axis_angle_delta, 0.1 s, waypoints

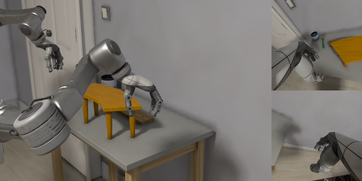R 484 -461 268, 1 0 -100, 91 -42 1, 53, tips 13 16 134, 25 85 136, 7 86 135, -11 86 131. L 486 206 267, 1 -19 -98, -82 -56 10, 53, tips 13 -16 134, 25 -85 136, 6 -86 135, -11 -86 131. Base. Camera -197 -1369 745, 55 76 -34, 81 -59 -2

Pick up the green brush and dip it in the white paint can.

right position: 0.0 0.1 0.0; gripper: 5.3; thumb: 0.0 0.0 0.0; index: 0.0 0.0 0.0; middle: 0.0 0.0 0.0; ring: 0.0 0.0 0.0
left position: -0.2 1.1 0.0; rotation: 0.76 -0.02 -0.66 11.5; gripper: 5.3; thumb: 0.0 0.0 0.0; index: 0.0 0.0 0.0; middle: 0.0 0.0 0.0; ring: 0.0 0.0 0.0
base: 0.0 0.0 0.0
